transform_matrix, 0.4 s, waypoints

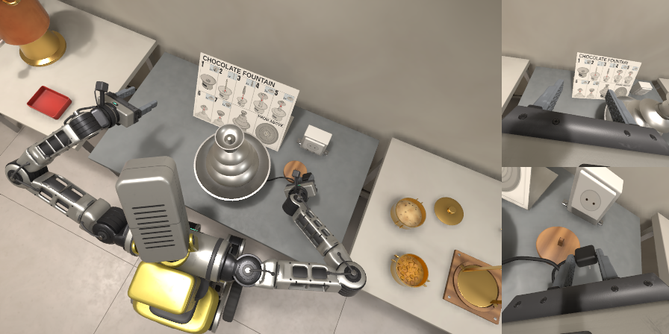R 460 -337 74, 76 -15 -64, 27 -81 51, 40. L 435 247 420, 85 -24 -47, -27 -96 0, 78. Base. Camera 4 -233 1263, 34 10 -93, 30 -95 1
right matrix: 0.594 0.275 0.756 0.460 0.564 -0.812 -0.148 -0.337 0.573 0.515 -0.637 0.074; gripper: 0.040
left matrix: 0.452 -0.273 0.849 0.435 -0.125 -0.962 -0.243 0.247 0.883 0.004 -0.469 0.420; gripper: 0.078
base: 0.000 0.000 0.000

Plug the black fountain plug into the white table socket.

right matrix: 0.341 0.272 0.900 0.473 0.705 -0.707 -0.054 -0.341 0.621 0.653 -0.433 0.076; gripper: 0.030
